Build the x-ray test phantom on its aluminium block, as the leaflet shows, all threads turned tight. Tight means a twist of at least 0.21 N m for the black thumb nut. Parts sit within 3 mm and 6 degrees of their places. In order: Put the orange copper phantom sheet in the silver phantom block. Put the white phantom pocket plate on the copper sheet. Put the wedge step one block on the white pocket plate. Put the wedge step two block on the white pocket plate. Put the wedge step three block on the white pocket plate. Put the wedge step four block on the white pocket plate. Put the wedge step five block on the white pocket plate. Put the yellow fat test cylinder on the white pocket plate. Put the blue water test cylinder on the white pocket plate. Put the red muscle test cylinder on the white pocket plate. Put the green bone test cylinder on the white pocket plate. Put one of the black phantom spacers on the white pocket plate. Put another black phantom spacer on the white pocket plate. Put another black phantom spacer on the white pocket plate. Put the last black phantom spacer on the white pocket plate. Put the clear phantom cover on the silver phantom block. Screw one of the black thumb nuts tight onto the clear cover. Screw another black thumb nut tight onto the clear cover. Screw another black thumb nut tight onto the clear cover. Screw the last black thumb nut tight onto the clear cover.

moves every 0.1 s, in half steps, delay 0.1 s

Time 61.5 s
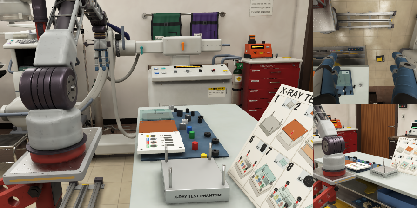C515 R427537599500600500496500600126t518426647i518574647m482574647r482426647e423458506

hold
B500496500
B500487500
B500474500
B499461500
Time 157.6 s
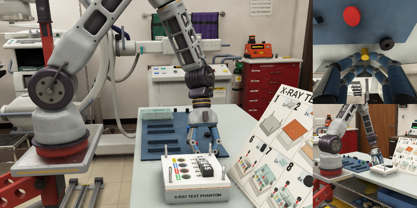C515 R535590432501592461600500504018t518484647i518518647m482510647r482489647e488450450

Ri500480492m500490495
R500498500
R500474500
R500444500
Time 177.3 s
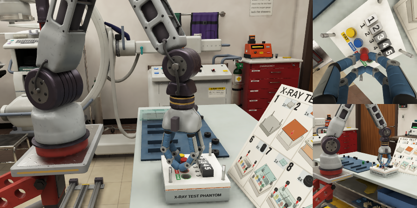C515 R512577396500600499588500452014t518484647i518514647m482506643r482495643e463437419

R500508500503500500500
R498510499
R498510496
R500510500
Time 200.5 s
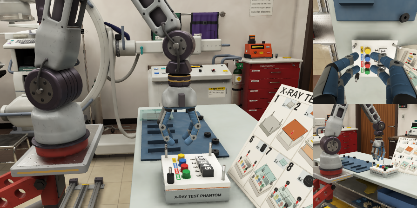C515 R513567416498600499600502506026t519479647i518521647m482521647r482479647e454432431

R534514642501496498500
R534514642501496498500
R534516642503494500500
R535516641
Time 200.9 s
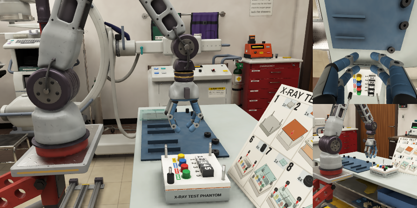C515 R519569444499600499600501509026t519479647i518521647m482521647r482479647e460433442

R535516641503496500500
R534516642503496500500
R534518642503494500500
R534518642
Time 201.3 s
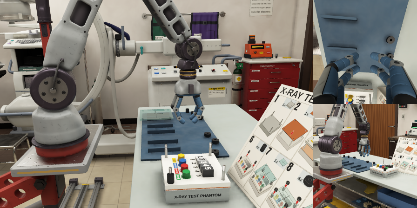C515 R527572473499600499599501513026t519479647i518521647m482521647r482479647e468438455

R535516641501496498500
R535516641501496498500
R535516641501494498500
R532516641503494500500
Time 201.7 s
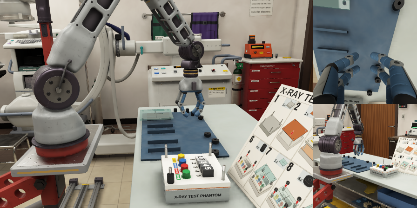C515 R534576502499600499599501516026t519479647i518521647m482521647r482479647e475446470

R532514641
R533516637502496501500
R532516625500496500500
R526516606501496498500
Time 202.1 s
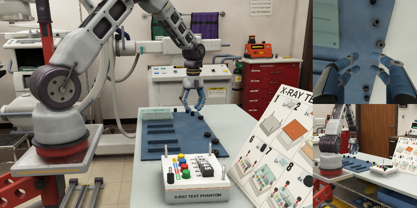C515 R541579531499600499598501519026t519479647i518521647m482521647r482479647e481458486

R517516577
R510516550503498500500
R505510524
R502506507
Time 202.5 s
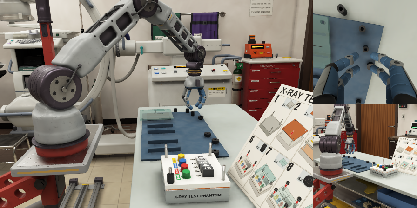C515 R545582548499600500598501521026t519479647i518521647m482521647r482479647e485469496

hold
R501500498
hold
hold
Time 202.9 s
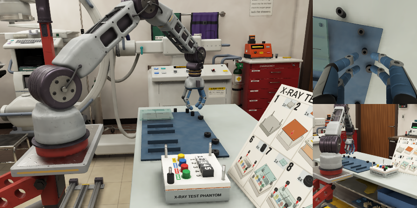C515 R545583549499600500598500521026t519479647i518521647m482521647r482479647e485469496

R500500500
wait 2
R500518500498500499500
R500534500
R499538502
R500530500
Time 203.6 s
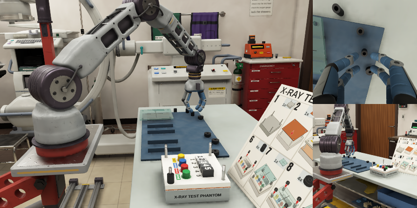C515 R545587549500600500598500521026t519479647i518521647m482521647r482479647e486471497

R500522500
R500516500t500502500i500498500m500498500r500502500
R500508500t500505500i500495500m500495500r500505500
R500506500
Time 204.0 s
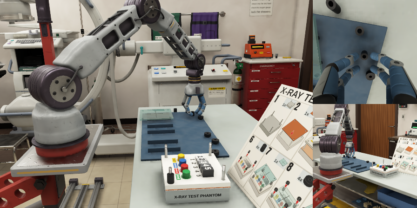C515 R545591549500600500598500521024t519480646i518520647m482520647r482480647e487473498

Rt500505500i500495500m500495500r500505500
Rt500505500i500495500m500495500r500505500
Rt500505500i500495500m500495500r500505500
Rt499500500i500500499m500495500r500505500
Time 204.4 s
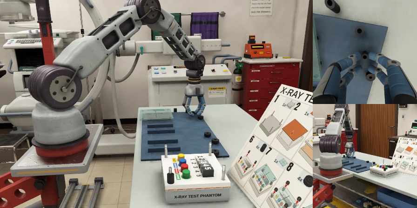C515 R545592549500600500598500521014t519485647i518516647m482514647r482486647e487474498

Rt499504498i500493497m500495498r500505498
Rt500509496i500487494m500490495r500510495
Rt500512495i500482493m500487493r500513493
hold
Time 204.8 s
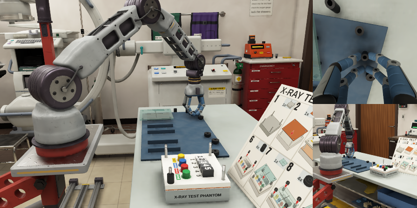C515 R545592549500600500598500521012t518486646i518514646m482507644r482494644e487474498

Rt500512495
R500498500
R500480487
R498458469
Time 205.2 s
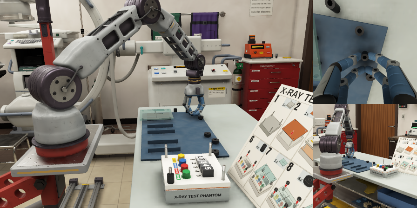C515 R545591549500600500598500521011t518486646i518514646m482506643r482494643e487474498

R497448430
R495458392
R496466365
R496474358
